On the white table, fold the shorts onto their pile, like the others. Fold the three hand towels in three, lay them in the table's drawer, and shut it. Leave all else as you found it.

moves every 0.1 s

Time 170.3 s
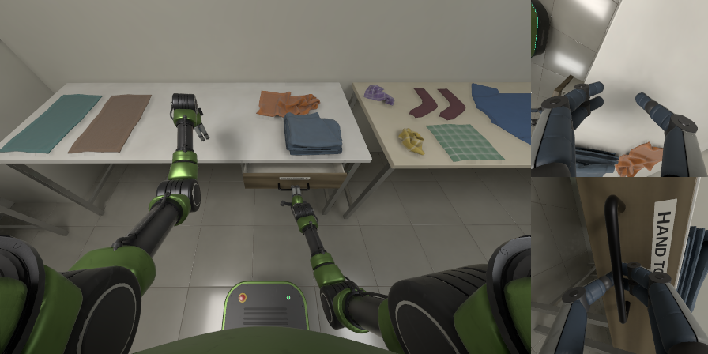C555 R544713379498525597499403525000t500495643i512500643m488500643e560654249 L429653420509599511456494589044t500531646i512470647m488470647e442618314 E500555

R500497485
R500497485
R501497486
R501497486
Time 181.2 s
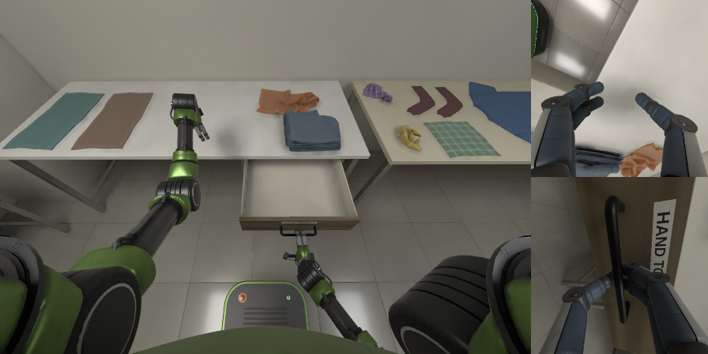C555 R544713319498524597500403524000t500495643i512499643m488500643e583643203 L429652420508599511456494589044t500531646i512470647m488470647e442618315 E500555

B484500500
B484500500
B485500500
B487500500
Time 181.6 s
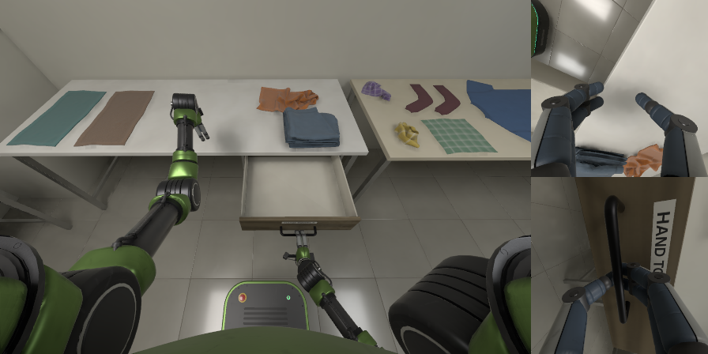C555 R544713320498524597500403524000t500495643i512499643m488500643e583643203 L429652421508599511456494589044t500531646i512470647m488470647e442618315 E500555

B489499500
B491499500
B494500500
B496500500
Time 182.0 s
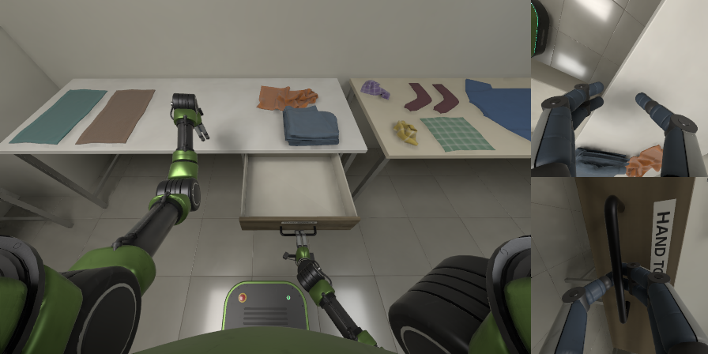C555 R544713320498524597500403524000t500495643i512499643m488500643e583643203 L429652421508599511456494589044t500531646i512470647m488470647e442618315 E500555

hold
hold
hold
R500499499500500500500
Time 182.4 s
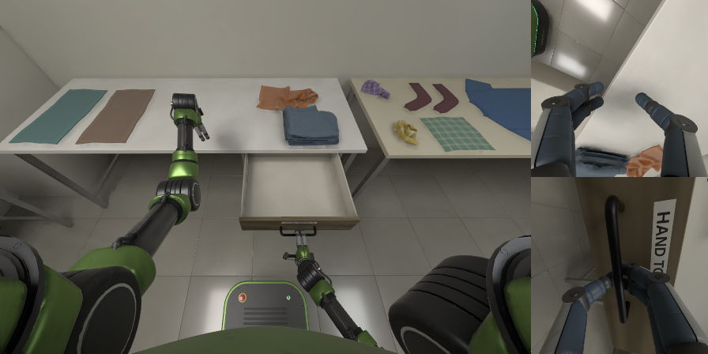C555 R544713319498524597500403524000t500495643i512499643m488500643e583643202 L429652421509599511456494589044t500531646i512470647m488470647e442618315 E500555

hold
R500499499t500515492i500491495m500492496
Rt500502499i500499499m500499499
R500499499t500498500i500501500m500501500
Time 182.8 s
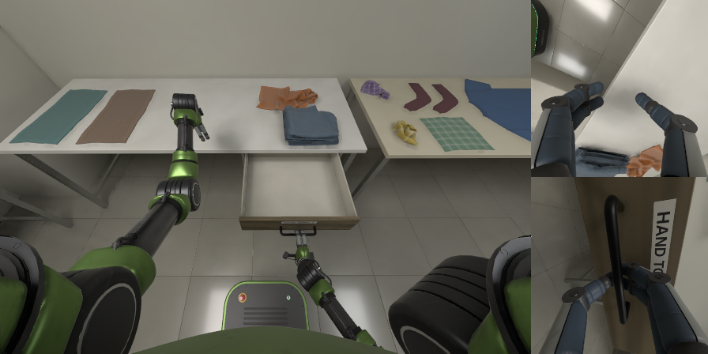C555 R544713320498524597500403524000t500494643i512500643m488500643e582643203 L429652421509599511456494589044t500531646i512470647m488470647e442618315 E500555

Rt500497501i500507502m500506502
Rt500497501i500508502m500508502
Rt500496502i500508503m500508503
Rt500494501i500508501m500508502
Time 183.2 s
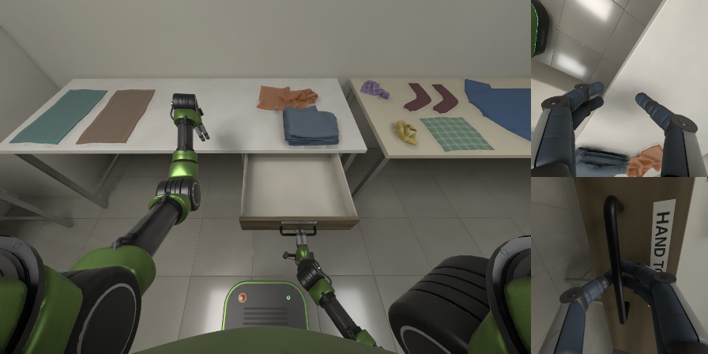C555 R544713320498524597500403524001t500490645i512508646m488508645e582643203 L429652421509599511456494589044t500531646i512470647m488470647e442618315 E500555

Rt500495501i500506501m500506502
R500499500
Rm500503500
Rt500496500i500504500m500504500
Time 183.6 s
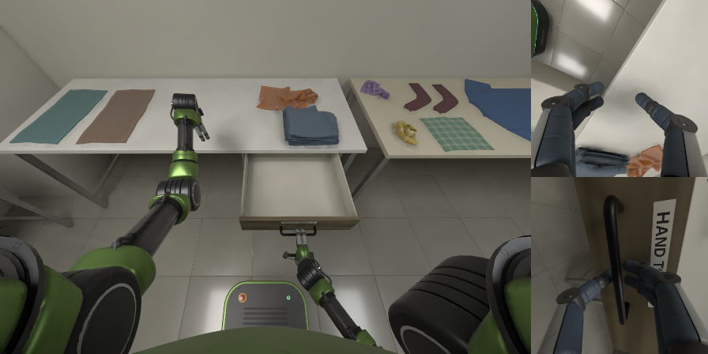C555 R544713321498524597500403524010t500486645i512513646m488513646e582643203 L429652421509599511456494589044t500531646i512470647m488470647e442618315 E500555

hold
Ri500503500
hold
Rt500497500i500504500m500504500
hold
